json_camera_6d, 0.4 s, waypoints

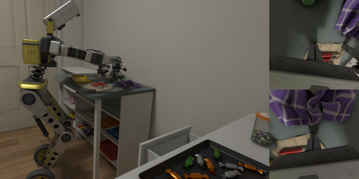R -161 -33 1523, -8 96 25, 72 23 -66, 2. L -271 -72 1623, 12 99 0, 68 -8 -72, 2. Base. Camera 1142, 7 -97 -23
{"right": {"position": [-0.161, -0.033, 1.523], "rotation": [0.693, -0.124, 0.710, 0.716, 0.232, -0.659], "gripper": 0.002}, "left": {"position": [-0.271, -0.072, 1.623], "rotation": [0.718, -0.091, 0.690, 0.684, -0.084, -0.724], "gripper": 0.002}, "base": [0.000, 0.000, 0.000]}

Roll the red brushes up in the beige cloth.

{"right": {"position": [-0.168, -0.059, 1.500], "rotation": [0.718, -0.219, 0.661, 0.688, 0.364, -0.628], "gripper": 0.000}, "left": {"position": [-0.279, -0.096, 1.608], "rotation": [0.721, -0.194, 0.665, 0.680, 0.011, -0.733], "gripper": 0.006}, "base": [0.000, 0.000, 0.000]}
